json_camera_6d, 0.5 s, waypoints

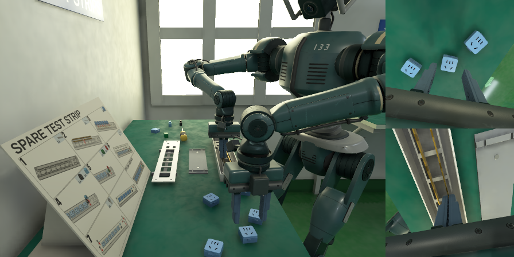R 112 96 936, 0 95 30, -100 0 0, 1. L 124 189 548, 0 95 30, 99 -4 13, 50. Base. Camera 402, 0 -96 -30
{"right": {"position": [0.112, 0.096, 0.936], "rotation": [0.003, 0.298, -0.955, -1.000, 0.003, -0.002], "gripper": 0.001}, "left": {"position": [0.124, 0.189, 0.548], "rotation": [-0.134, -0.298, 0.945, 0.991, -0.040, 0.128], "gripper": 0.050}, "base": [0.000, 0.000, 0.000]}

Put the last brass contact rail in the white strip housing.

{"right": {"position": [0.112, 0.099, 0.936], "rotation": [0.004, 0.298, -0.955, -1.000, 0.001, -0.004], "gripper": 0.000}, "left": {"position": [0.124, 0.189, 0.548], "rotation": [-0.134, -0.298, 0.945, 0.991, -0.041, 0.128], "gripper": 0.050}, "base": [0.000, 0.000, 0.000]}
